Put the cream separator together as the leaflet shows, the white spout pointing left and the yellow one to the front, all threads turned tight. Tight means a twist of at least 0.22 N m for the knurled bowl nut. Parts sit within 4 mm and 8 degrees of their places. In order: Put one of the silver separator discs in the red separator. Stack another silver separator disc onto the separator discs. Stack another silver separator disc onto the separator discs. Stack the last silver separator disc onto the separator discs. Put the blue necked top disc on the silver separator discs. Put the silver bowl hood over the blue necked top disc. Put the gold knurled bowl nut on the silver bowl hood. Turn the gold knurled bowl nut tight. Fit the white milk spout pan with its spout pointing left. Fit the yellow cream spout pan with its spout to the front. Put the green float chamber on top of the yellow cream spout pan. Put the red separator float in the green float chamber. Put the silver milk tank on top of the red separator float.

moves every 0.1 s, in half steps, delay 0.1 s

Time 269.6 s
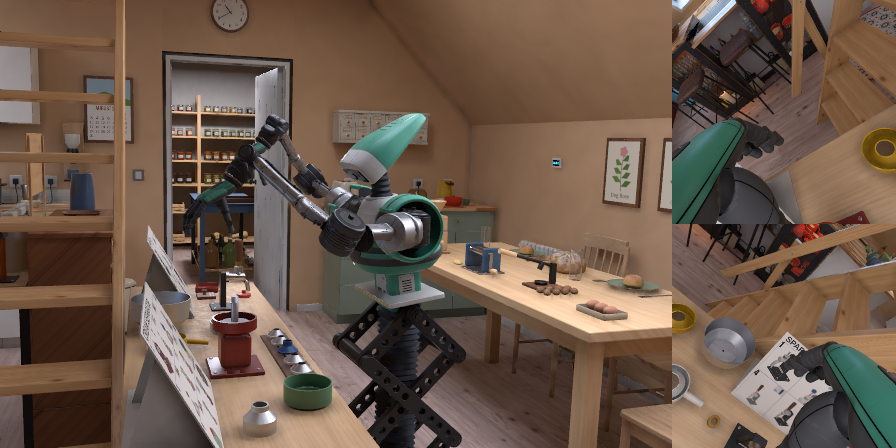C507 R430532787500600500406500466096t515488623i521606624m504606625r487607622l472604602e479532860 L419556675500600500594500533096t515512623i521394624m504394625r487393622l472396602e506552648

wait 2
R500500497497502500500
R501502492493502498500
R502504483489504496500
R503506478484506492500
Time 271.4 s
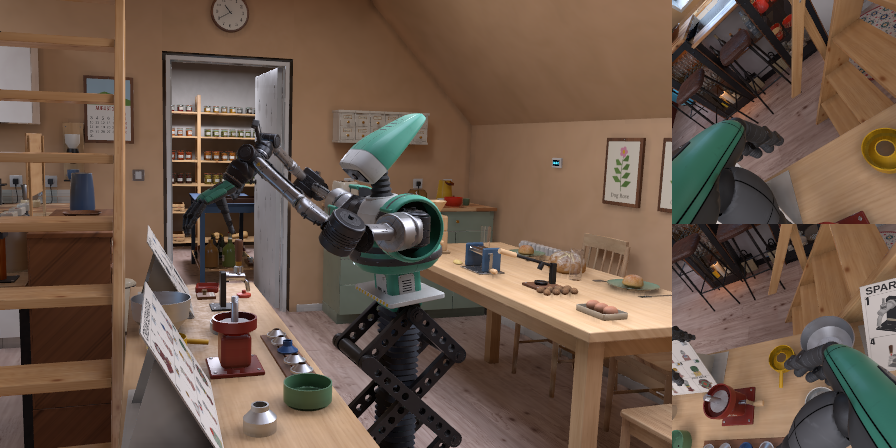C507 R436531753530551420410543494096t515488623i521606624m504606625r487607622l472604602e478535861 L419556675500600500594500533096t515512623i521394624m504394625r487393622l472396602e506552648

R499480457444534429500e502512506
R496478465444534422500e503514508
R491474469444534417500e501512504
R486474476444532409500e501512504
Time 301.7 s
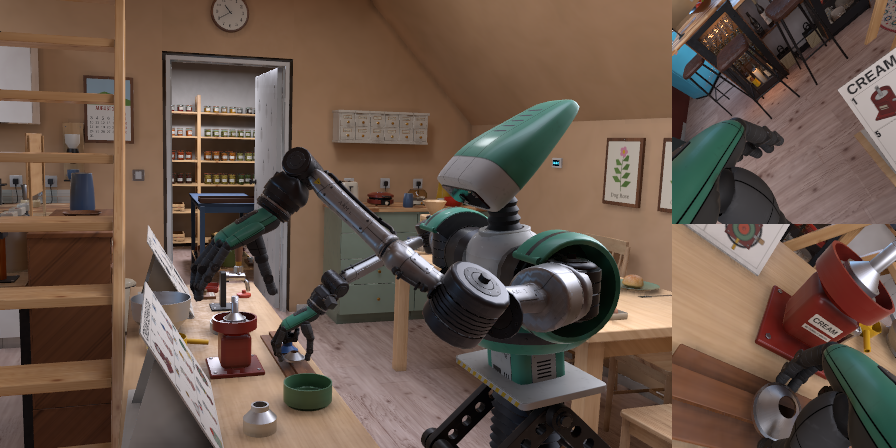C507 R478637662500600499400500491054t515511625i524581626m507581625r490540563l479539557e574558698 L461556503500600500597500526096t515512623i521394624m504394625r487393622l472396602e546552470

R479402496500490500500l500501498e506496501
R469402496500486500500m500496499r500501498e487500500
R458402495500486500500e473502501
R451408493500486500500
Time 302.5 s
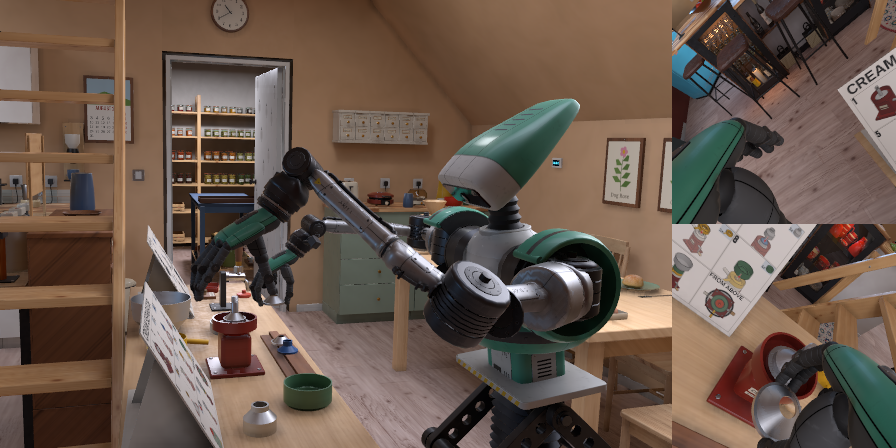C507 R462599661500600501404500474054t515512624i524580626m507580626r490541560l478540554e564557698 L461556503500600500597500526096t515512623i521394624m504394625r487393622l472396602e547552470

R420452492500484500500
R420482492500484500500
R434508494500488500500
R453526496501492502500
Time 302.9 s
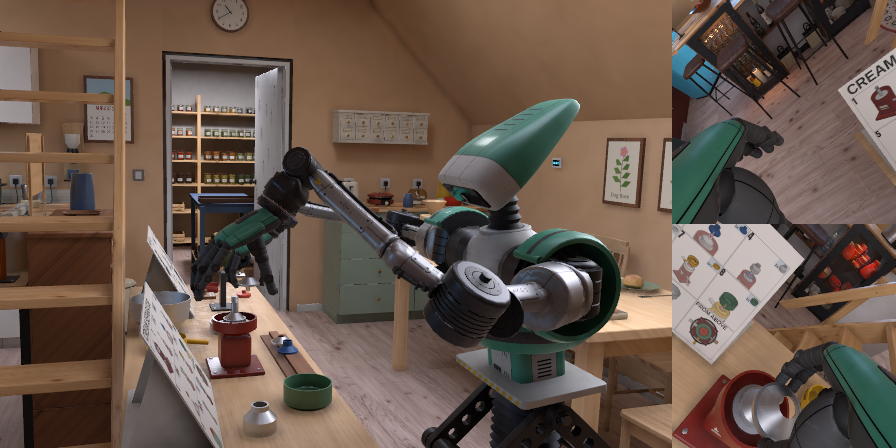C507 R445589659500600500408500462054t515512624i524580626m507580626r490542559l478541553e546555693 L461556503500600500597500526096t515512623i521394624m504394625r487393622l472396602e547552470

R473526498501496502500
R490514500
hold
hold
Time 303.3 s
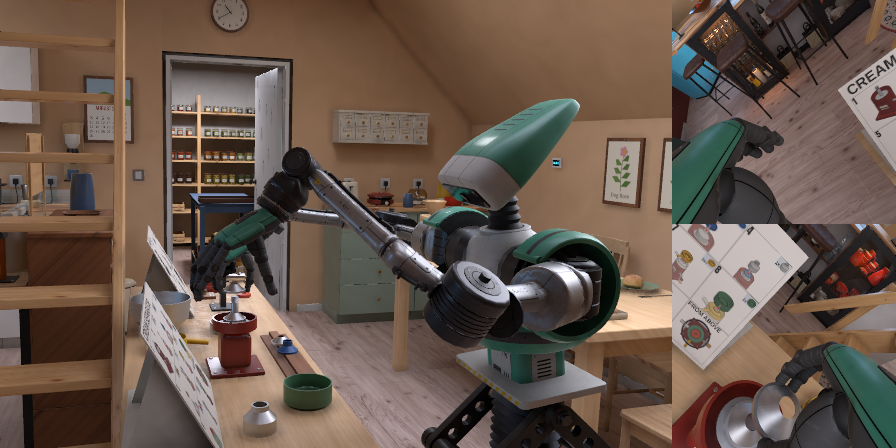C507 R438593659500600500409500458054t515512624i524580626m507580626r490542559l478541553e540554691 L461556503500600500597500526096t515512623i521394624m504394625r487393622l472396602e547552470

hold
R501516502
R502534503
R502544503
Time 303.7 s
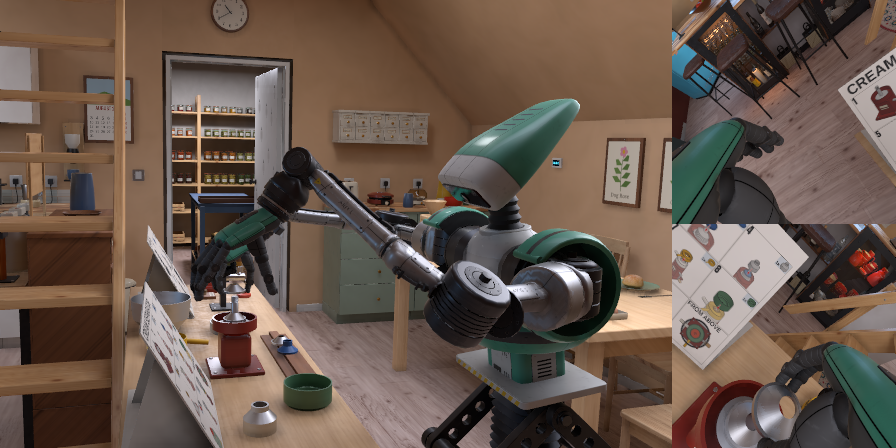C507 R438594659500600500409500458054t515512624i524580626m507580626r490542559l478541553e540555691 L461556503500600500597500526096t515512623i521394624m504394625r487393622l472396602e547552470

R501548502
R500548500
R500544500
R500536500
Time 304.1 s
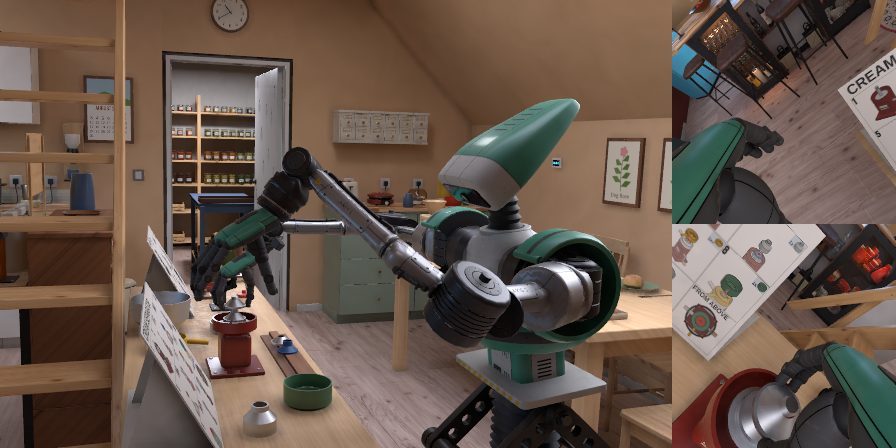C507 R438604659500600500409500458054t515512624i524580626m507580626r490542559l478541553e541556691 L461556503500600500597500526096t515512623i521394624m504394625r487393622l472396602e547552470

R500528500
R501518502
hold
Rt499505500
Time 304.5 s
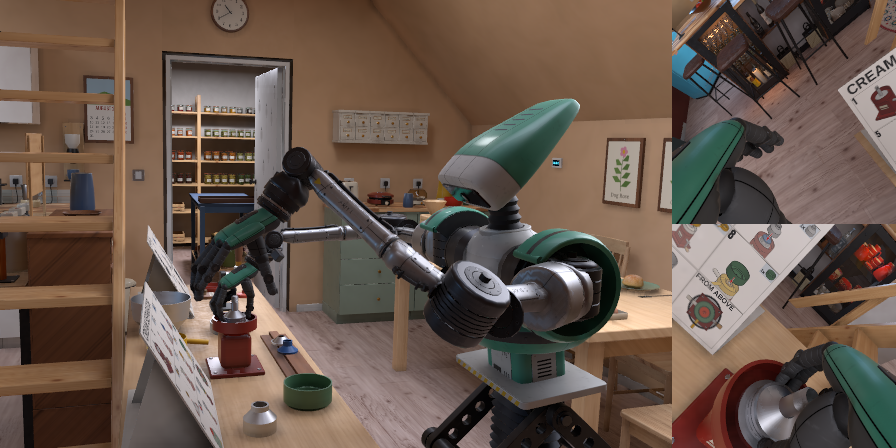C507 R438611659500600500409500458054t515512624i524580626m507580625r490542559l478541553e541557691 L461556503500600500597500526096t515512623i521394624m504394625r487393622l472396602e547552470

hold
hold
hold
R500498500t500503500i500499500m500499500
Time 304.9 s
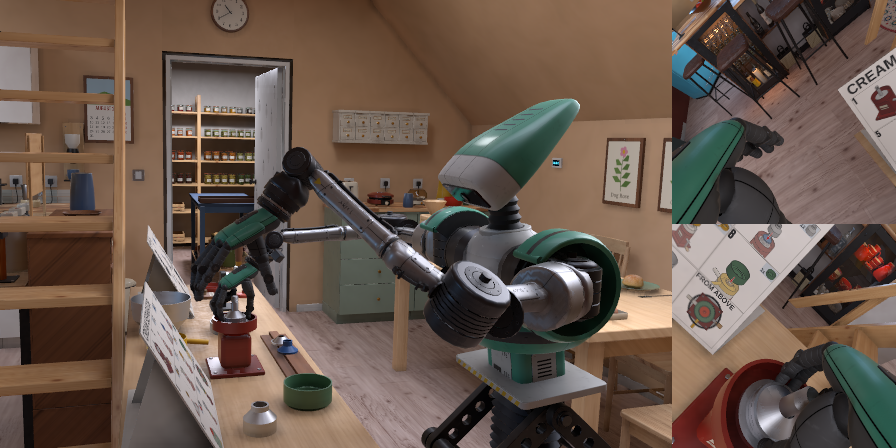C507 R438611659500600500409500458054t515511624i524580625m507580625r490542559l478541553e541557691 L461556503500600500597500526096t515512623i521394624m504394625r487393622l472396602e547552470

R500496500t501500500i500501500m500500501
Rt500499500m500501500
R500492500t500498500i500502500m500501500
R502472499t500498500i500502500m500502499
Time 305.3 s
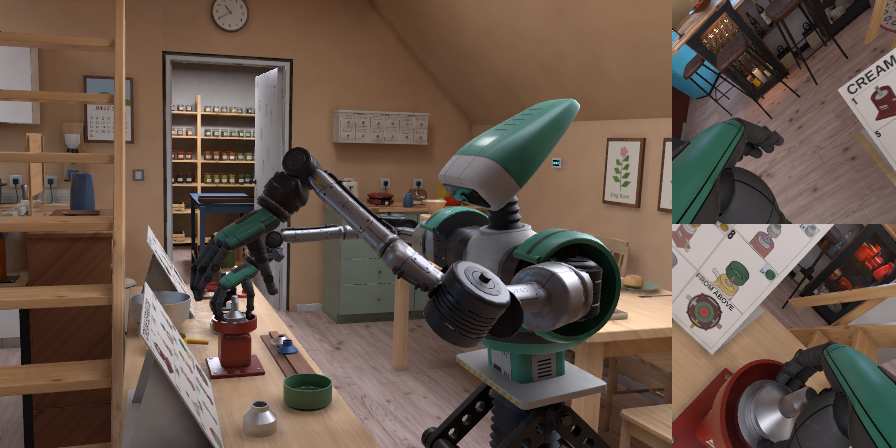C507 R438610659500600500409500458056t515510624i524581626m507581626r490542559l478541553e541557691 L461556503500600500597500526096t515512623i521394624m504394625r487393622l472396602e547552470

R502450499t500497500i500503500m500503500
R500434500t500495500i500506500m500507500r500500502l500499502
R501428507500502500500l501498503
R501444530500506500500t500498500l500499502
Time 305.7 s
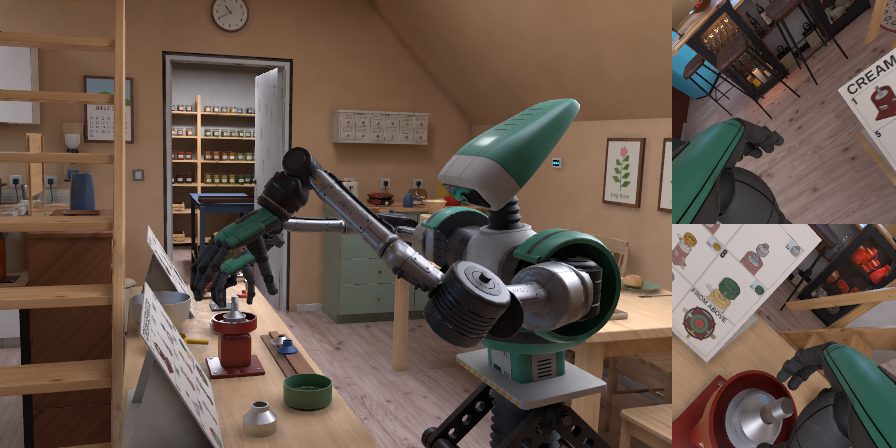C507 R438599659500600500409500458065t515506624i524587626m507586626r490542560l478540554e541556691 L461556503500600500597500526096t515512623i521394624m504394625r487393622l472396602e547552470

R503472556500510500500r500500502l500500502
R514506583500512500500l500500502
R527532599500514500500r500500502
R542554599500512500500r500500502l500500502
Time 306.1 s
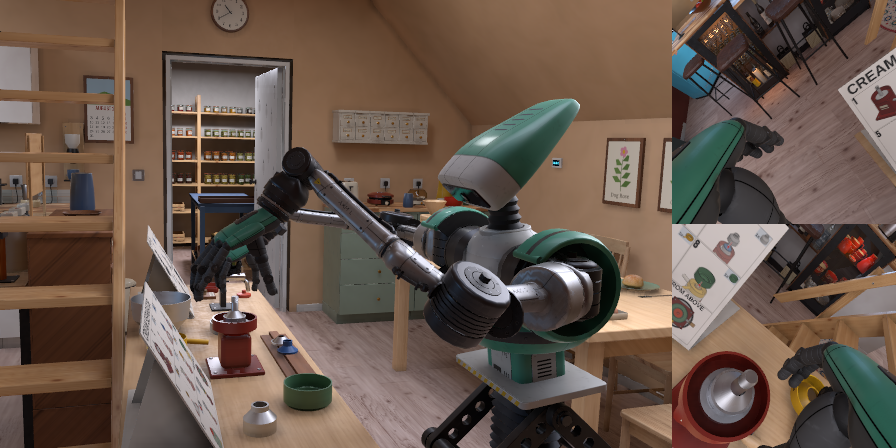C507 R440596673500600500406500466069t515505624i524588626m507588626r490542562l478540557e544555692 L461556503500600501597500526096t515512623i521394624m504394625r487393622l472396602e547552470

R553566590500510500500e559512520 Le500498500
R559574578502506499500r500500502
R563578567500506500500r500499501
R567580559r500499501
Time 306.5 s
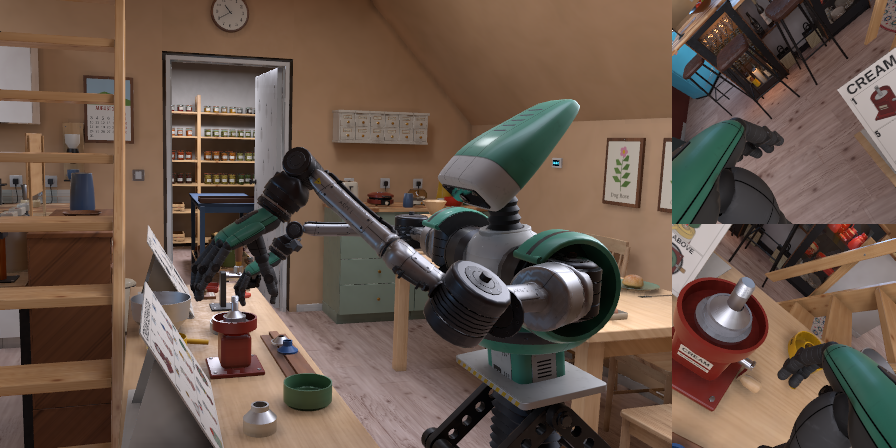C507 R452610691500600500404500472069t515505624i524588626m507588626r490541565l478540559e556557696 L461556503500600500597500526096t515512623i521394624m504394625r487393622l472396602e547552469

R564574552502504499500r500499501l501499501
R551558539
R536540523
R517520509
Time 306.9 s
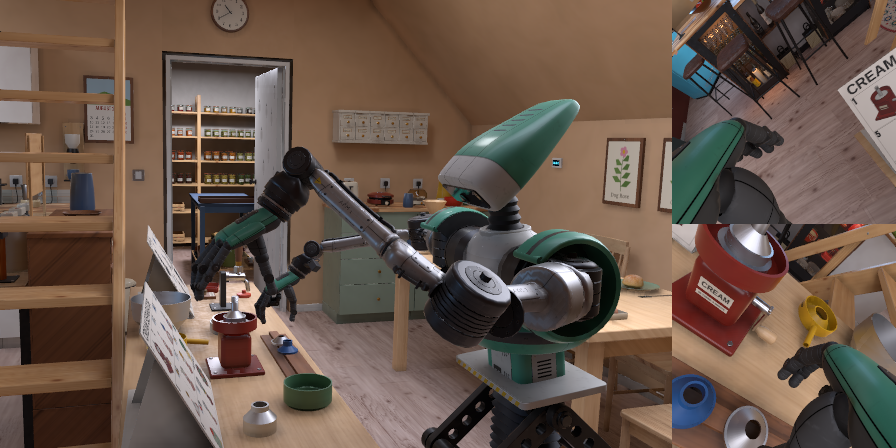C507 R464625701500600500403500474069t515505624i524588626m507588626r490540566l479539560e567557698 L461556503500600500597500526096t515512623i521394624m504394625r487393622l472396602e547552469

hold
hold
hold
R500518500
R503536500
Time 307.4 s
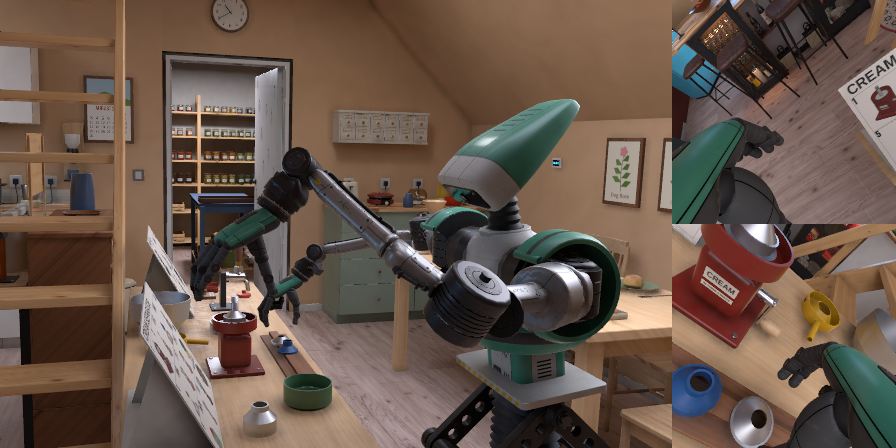C507 R465627701500600500403500474069t515505624i524588626m507588626r490540566l479539560e568557698 L461556503500600500597500526096t515512623i521394624m504394625r487393622l472396602e547552469

R503548500e490510500
R500550500501500502500
R499544498
R502534499
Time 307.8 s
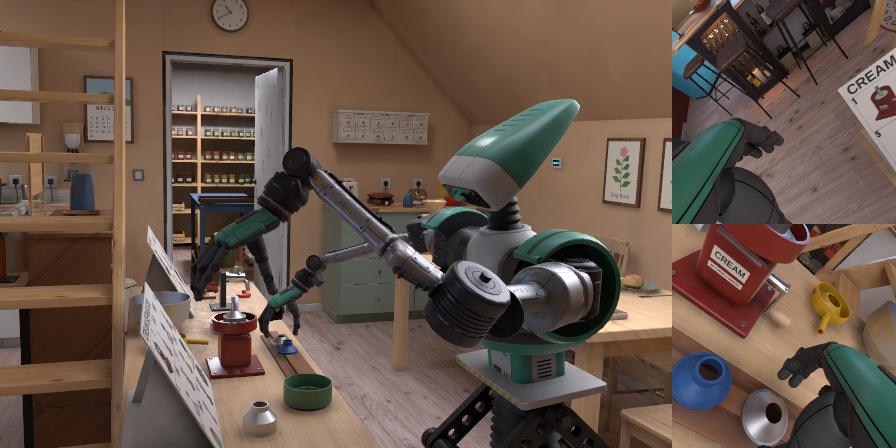C507 R466636701500600500403500474069t515505624i524588626m507588626r490540566l479539560e566559698 L461556503500600500597500526096t515512623i521394624m504394625r487393622l472396602e547552469

R501518502
hold
R500500500
hold
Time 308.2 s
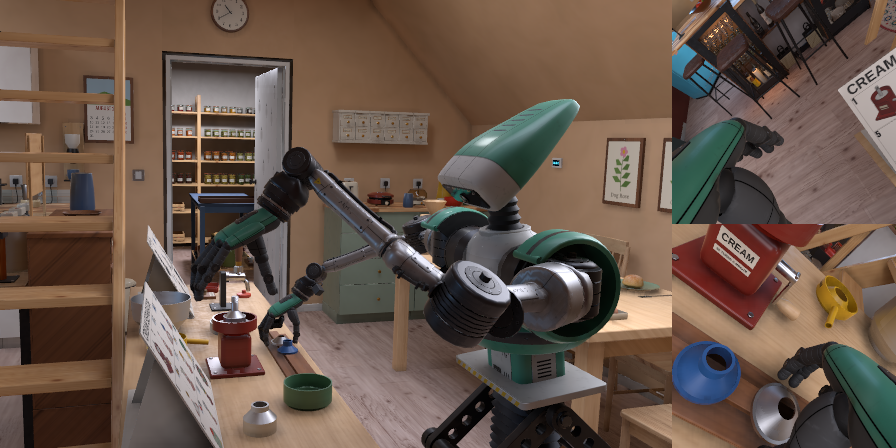C507 R466641701500600500403500474069t515505624i524588626m507588626r490540566l479539560e564559698 L461556503500600500597500526096t515512623i521394624m504394625r487393622l472396602e547552469

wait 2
Rt500505500i500496500m500495500
hold
Rt500505500i500495500m500495500
Rt500505500i500495500m500495500
Rt499500500i499500500m500499500
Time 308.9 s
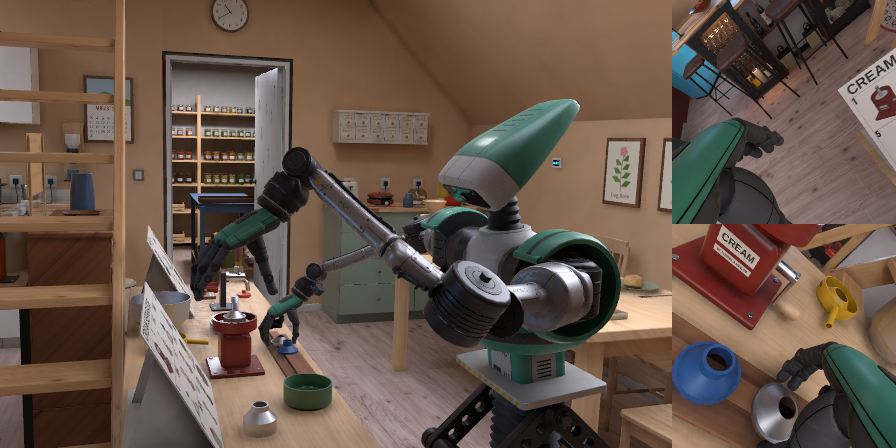C507 R466641701500600500403500474060t515509624i524584626m507584626r490540566l479539560e564559698 L461556503500600500597500526096t515512623i521394624m504394625r487393622l472396602e547552469

Rt500505500i500498500m500497499r500500499l500500499
Rt500506500r500500497l500500497
Ri500497500
R502486499t500506500m500496500r500500497l501500497
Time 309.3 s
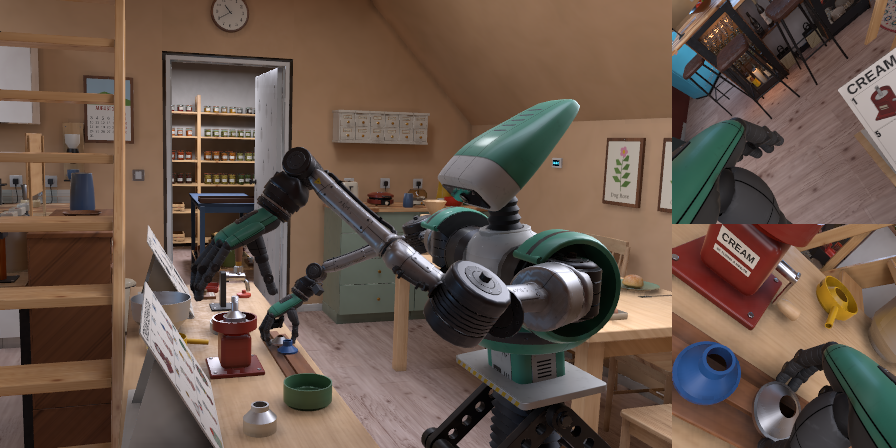C507 R466641701500600500403500474055t515512624i524582626m507582625r490540565l479539558e564559698 L461556503500600500597500526096t515512623i521394624m504394625r487393622l472396602e547552469

R502462499i500497500r500500497
R495436491500498500500l500501498
R488414479499496498500r499501498
R478404466499494498500
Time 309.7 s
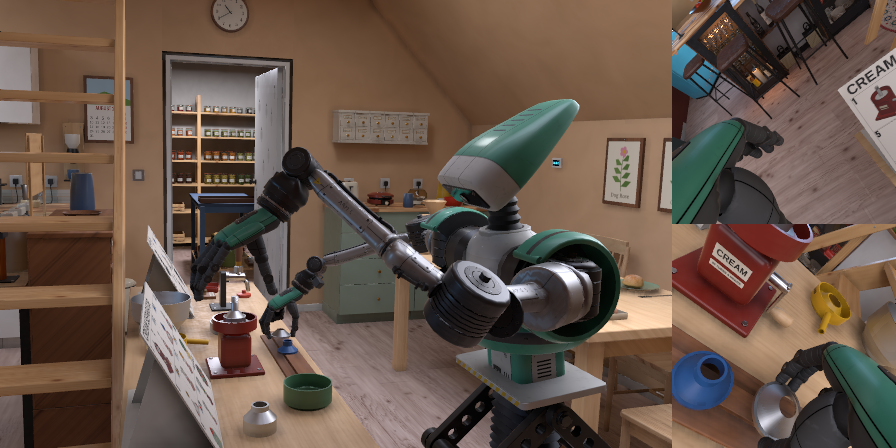C507 R465633701500600501404500474054t515512625i524581626m507581626r491540561l479539555e567558698 L461556503500600500597500526096t515512623i521394624m504394625r487393622l472396602e547552469

R472402455500492500500r500501499l500501499
R466406448498492501500
R464410444497494500500
R463414440499494498500
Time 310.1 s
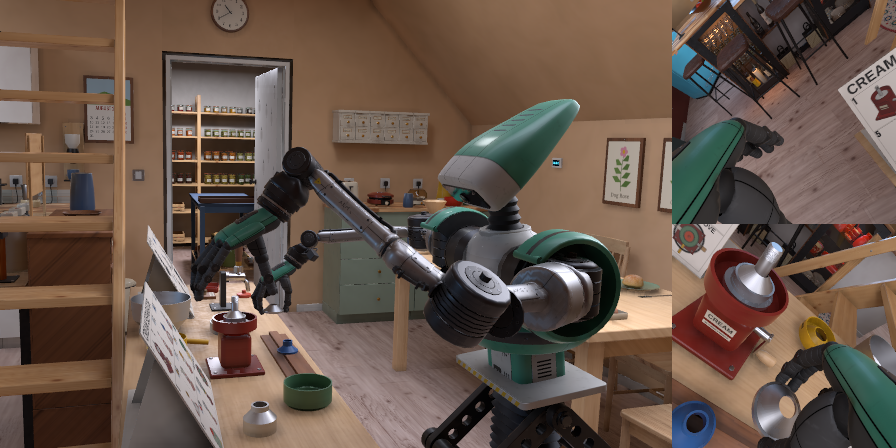C507 R460613692500600500405500469054t515512625i524581626m507581626r490541560l478541554e565557698 L461556503500600500597500526096t515512623i521394624m504394625r487393622l472396602e547552469

R460418437500492500500
R455426431500492500500
R453434425500492500500
R450454420498492501500
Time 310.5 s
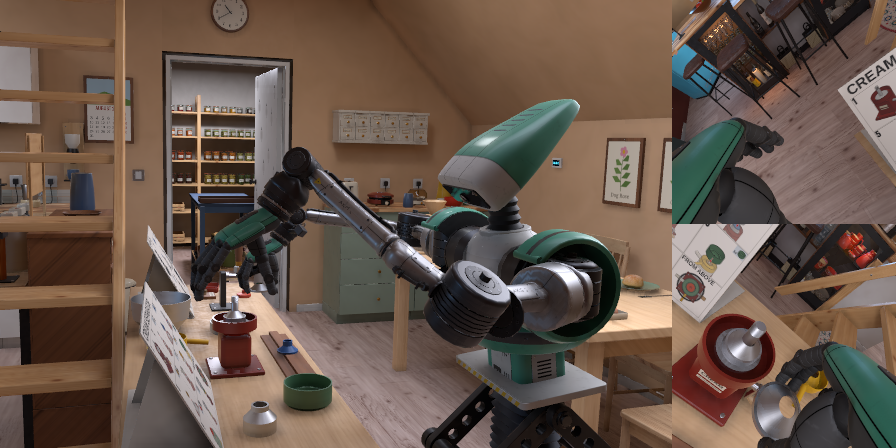C507 R451595679500600500407500464054t515512625i524581626m507581626r490541560l478541554e556555696 L461556503500600500597500526096t515512623i521394624m504394625r487393622l472396602e547552469

R450478420498494501500
R455502431500494500500
R468520449
R482524471500498500500
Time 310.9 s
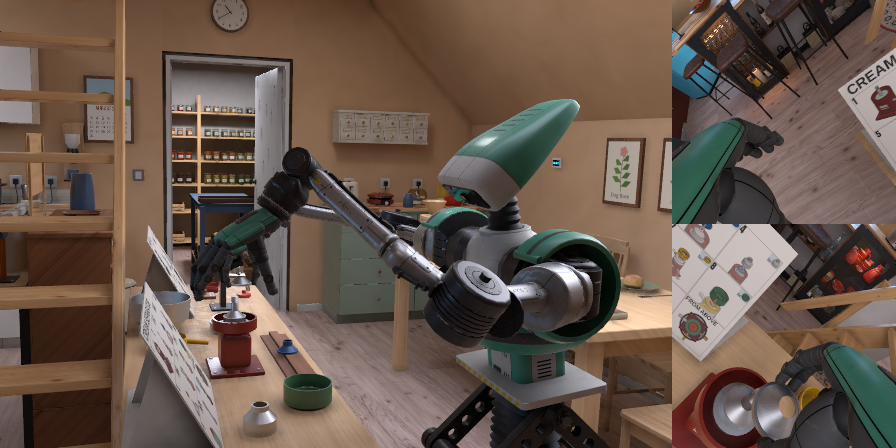C507 R441590663500600500409500459054t515512625i524581626m507581626r490541560l478541554e542555692 L461556503500600500597500526096t515512623i521394624m504394625r487393622l472396602e547552469

hold
hold
hold
hold
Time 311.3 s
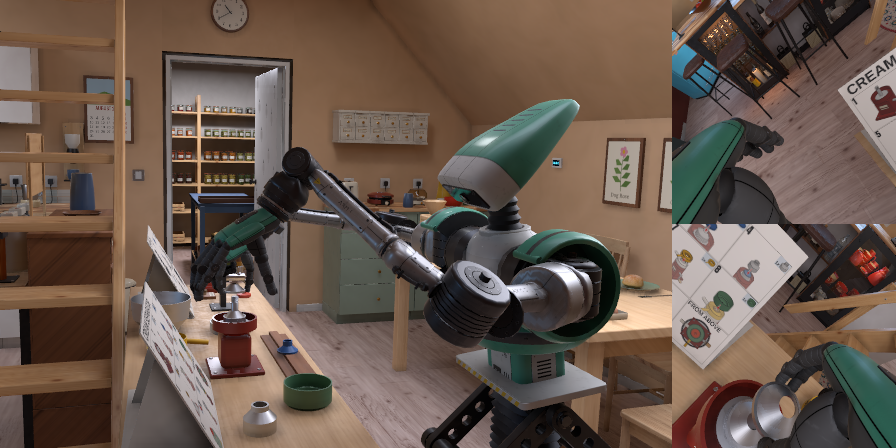C507 R438593659500600500409500458054t515512625i524581626m507581626r490541560l478541554e540555691 L461556503500600500597500526096t515512623i521394624m504394625r487393622l472396602e547552469

R501516502
R501532502
R502542503
R501544502
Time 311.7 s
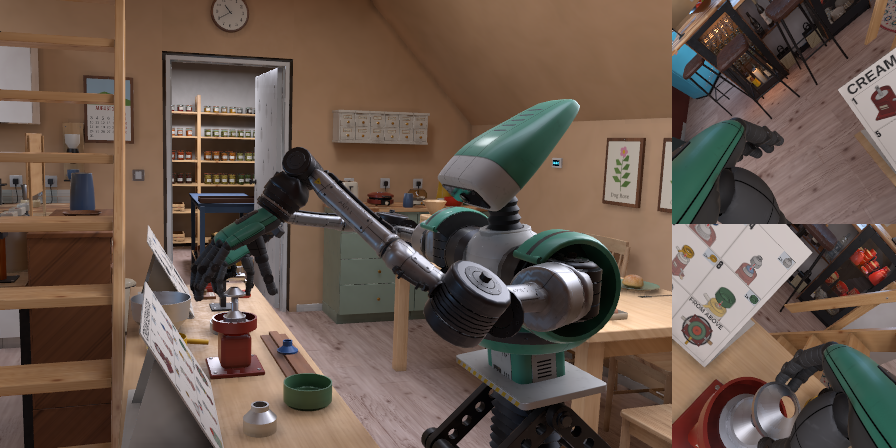C507 R438596659500600500409500458054t515512625i524581626m507581626r490541560l478541554e540556691 L461556503500600500597500526096t515512623i521394624m504394625r487393622l472396602e547552469

R500542500
R500540500
R500534500
R501528502
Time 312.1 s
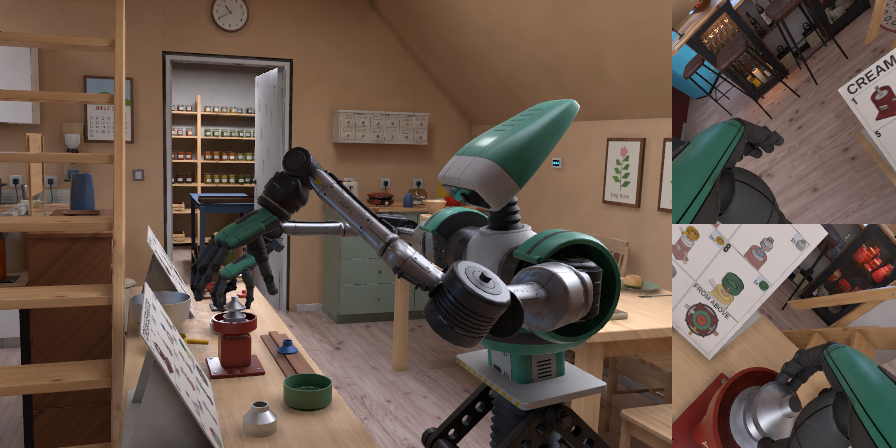C507 R438605659500600500409500458054t515512625i524581626m507581626r490541560l478541554e541557691 L461556503500600500597500526096t515512623i521394624m504394625r487393622l472396602e547552469

R500514500
hold
R500500500
hold
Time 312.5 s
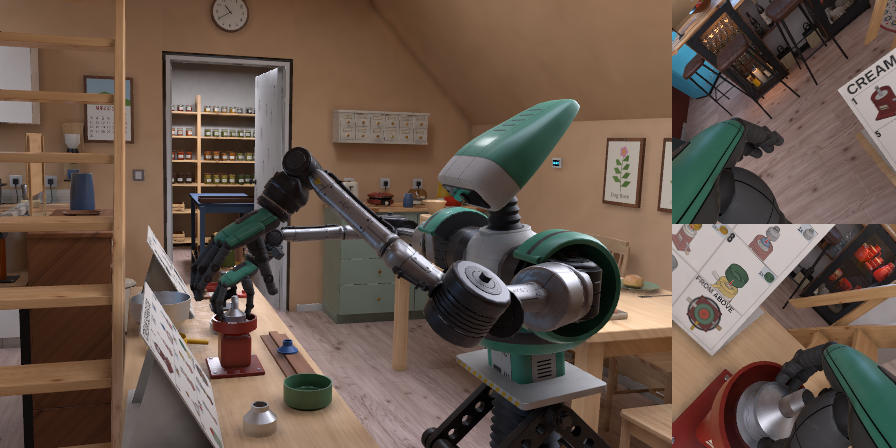C507 R438609659500600500409500458054t515512625i524581626m507581626r490541560l478541554e541557691 L461556503500600500597500526096t515512623i521394624m504394625r487393622l472396602e547552469

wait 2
R500498500t500503500i499499500m500498500
Rt499500500i500499500m500499500
R500496500t500499500i500501500m500501500
R500492500t500498500i500502500m500502500
R500470500t500498500i500503500m500503500
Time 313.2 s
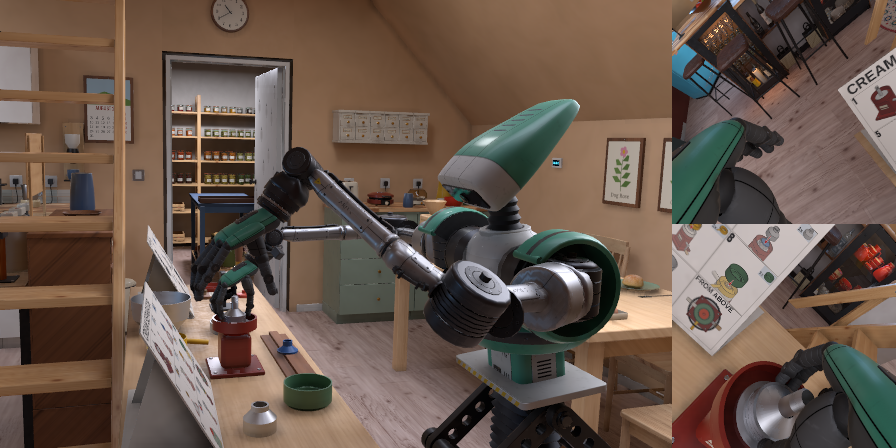C507 R438609659500600500409500458056t515511625i524581626m507581626r490541560l478541554e541557691 L461556503500600500597500526096t515512623i521394624m504394625r487393622l472396602e547552469

R503446500t500497500i500503500m500503500
R507426502500498500500i500504500m500504500r500500502l500500502
R513418507500496500500l500498503
R534434524500492500500
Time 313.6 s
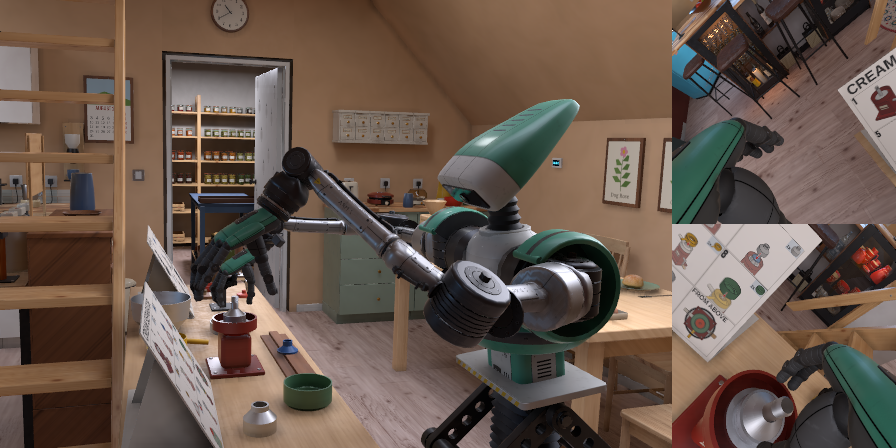C507 R439599659500600500409500458062t515508625i524585626m507585626r490541560l478541554e541556691 L461556503500600500597500526096t515512623i521394624m504394625r487393622l472396602e547552469

R557460539500488500500r500500502l501499503
R577498556500486500500
R589534565500486500500r500500502
R587568561500488500500r499500502l500500501e590502521
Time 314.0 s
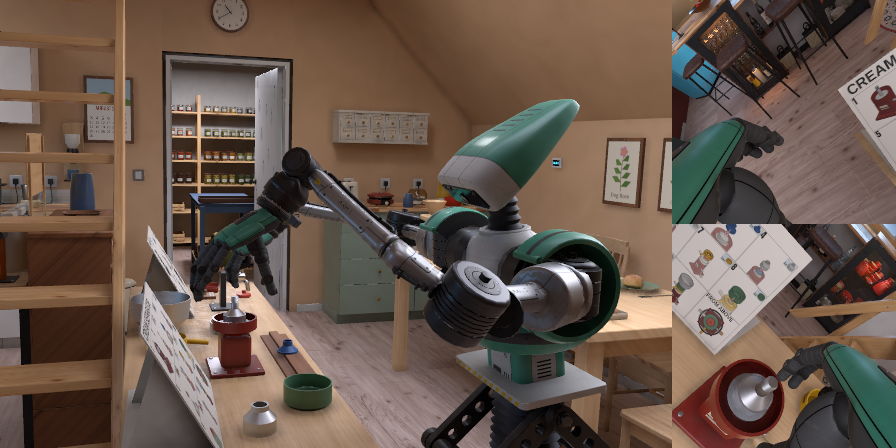C507 R450590667500600500413500451064t515507625i524587626m507587626r490541563l479539558e551555695 L461556503500600501597500526096t515512623i521394624m504394625r487393622l472396602e547552469

R576588555502490499500l500500501e578506512
R560600544502492499500
R548602536r500499501
R533582525499496498500
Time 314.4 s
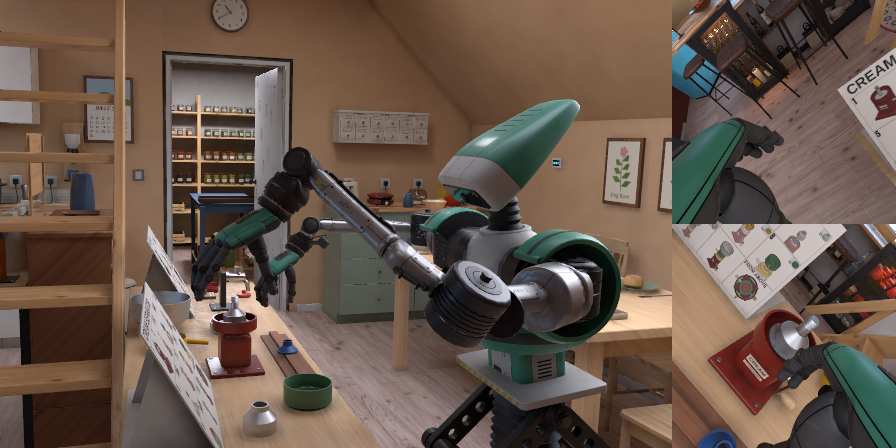C507 R466608678499600501417500444064t515507625i524587626m507587626r490541565l479539559e568555698 L461556503500600500597500526096t515512623i521394624m504394625r487393622l472396602e547552469

R521558517
R511530507r500500501
hold
hold
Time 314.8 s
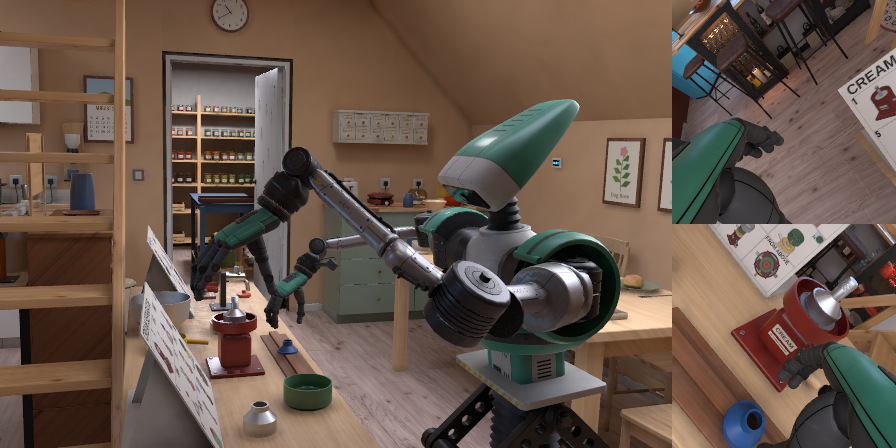C507 R472621682500600500418500443064t515507625i524587626m507587626r490540566l479539559e571555698 L461556503500600500597500526096t515512623i521394624m504394625r487393622l472396602e547552469

hold
R500516500t500504500i500495500m500494500
R500534500t500510500i500490500m500489500
R500546500t500502500i500499500m500499500r500500499
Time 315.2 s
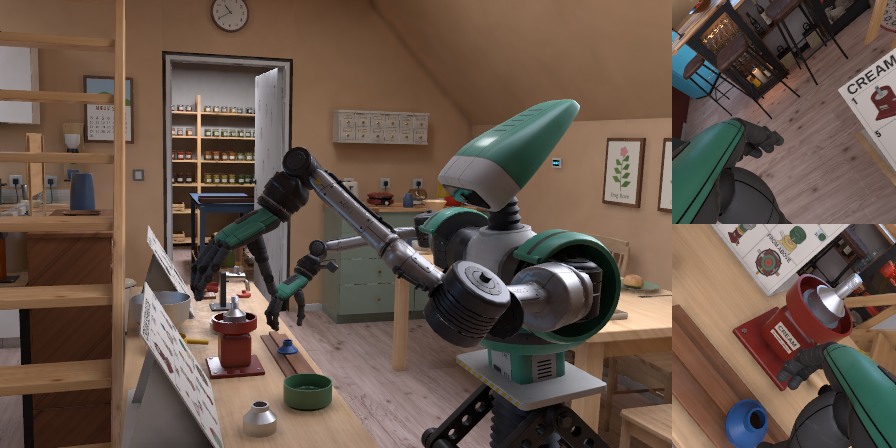C507 R472624682500600500418500443059t515509625i524584626m507583626r490540566l479539559e571555698 L461556503500600500597500526096t515512623i521394624m504394625r487393622l472396602e547552469

R500552500t500505499i500498499m500498499r500500497l500500498
R501546502t500502500i500496500m500497500r501500500l500500501
R501534502t500504500i500495500m500495500r500500501l500500501
R502518499t500502500i500499500m500499500
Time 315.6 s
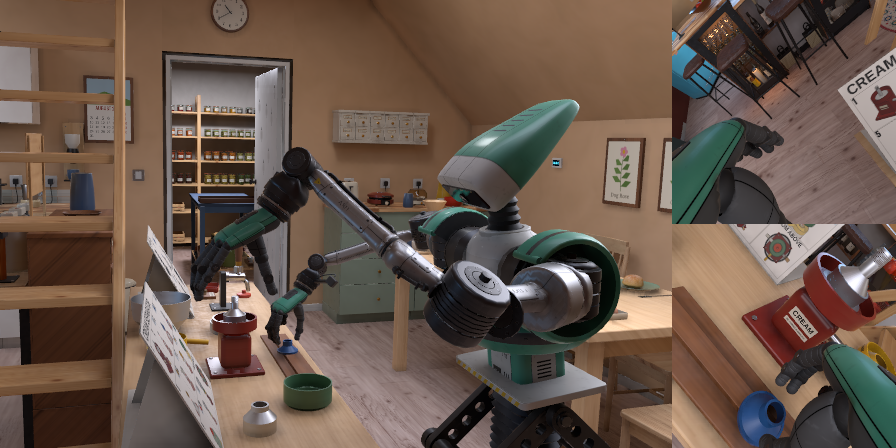C507 R472634682500600499418500443048t515515625i524578625m507578626r490540565l479539559e568556698 L461556503500600500597500526096t515512623i521394624m504394625r487393622l472396602e547552469

Rt500507499i500497499m500497499r500500498l500501498
Rt500501500i500499500m500498500r500500501l501500500
Rt500504499i500496500m500496499r500500499l501500499
Rt500501500i500498500m500498500r500500501l500500501
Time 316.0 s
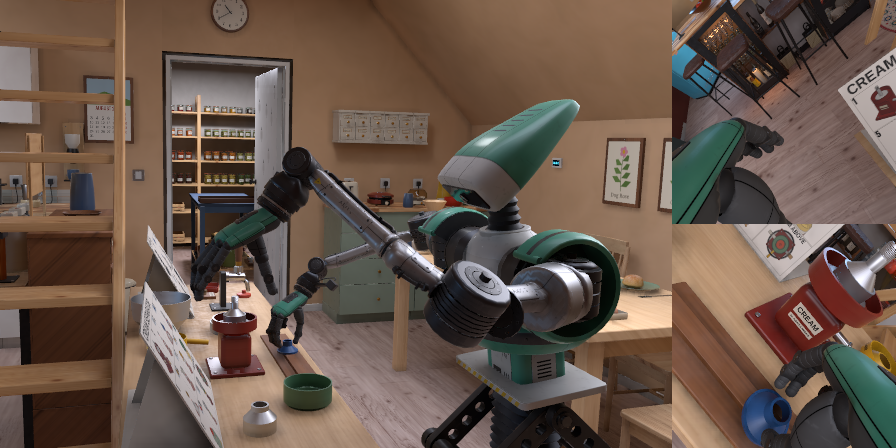C507 R472635682500600500418500443041t515519624i524576625m507575625r490540565l479539559e568556698 L461556503500600500597500526096t515512623i521394624m504394625r487393622l472396602e547552469

Rt500507500i500493500m500493500
Rt500510500i500489500m500489500
Rt500501500i500497500m500498500
Rt500504499i499498499m500498499r500500499l501500499
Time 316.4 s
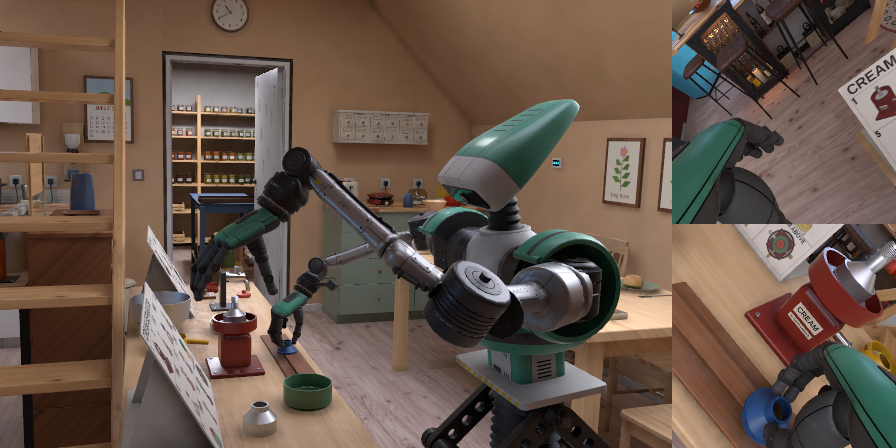C507 R472635682500600500418500443024t515527624i524567625m507566625r490540566l478539560e568556698 L461556503500600500597500526096t515512623i521394624m504394625r487393622l472396602e547552469

Rt501509498i499497499m499496499r500500497l501500497
Rt501512498i499494499m499494499
Rr500500497l501500497
R500496500m500495498r500500497
